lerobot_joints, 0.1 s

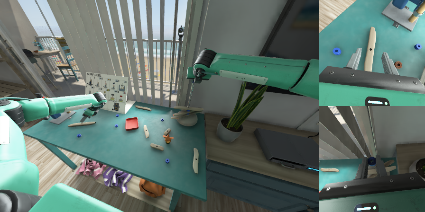R joints 112 16 -101 83 -112 65 68, 791 4 331, 72 9 -69, 13 -99 0, 20. L joints 96 69 -117 82 -121 98 132, 531 706 69, -31 66 -69, 90 43 0, 52. Torso joints 550. Base. Head 17 36. Camera 166 28 596, 76 24 -61, 29 -96 -1
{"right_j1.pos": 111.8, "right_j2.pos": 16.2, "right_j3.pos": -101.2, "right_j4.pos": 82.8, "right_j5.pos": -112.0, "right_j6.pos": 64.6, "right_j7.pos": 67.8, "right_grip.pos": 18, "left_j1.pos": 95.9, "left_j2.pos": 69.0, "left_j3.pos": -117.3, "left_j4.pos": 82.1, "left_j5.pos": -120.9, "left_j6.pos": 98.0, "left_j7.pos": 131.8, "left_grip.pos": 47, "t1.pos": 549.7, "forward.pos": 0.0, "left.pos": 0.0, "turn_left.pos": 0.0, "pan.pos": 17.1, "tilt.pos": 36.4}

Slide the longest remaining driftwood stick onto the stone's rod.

{"right_j1.pos": 111.6, "right_j2.pos": 16.2, "right_j3.pos": -101.3, "right_j4.pos": 82.9, "right_j5.pos": -112.4, "right_j6.pos": 64.4, "right_j7.pos": 68.0, "right_grip.pos": 0, "left_j1.pos": 95.9, "left_j2.pos": 69.0, "left_j3.pos": -117.3, "left_j4.pos": 82.1, "left_j5.pos": -120.9, "left_j6.pos": 98.0, "left_j7.pos": 131.8, "left_grip.pos": 47, "t1.pos": 549.7, "forward.pos": 0.0, "left.pos": -0.1, "turn_left.pos": 0.0, "pan.pos": 17.1, "tilt.pos": 36.4}
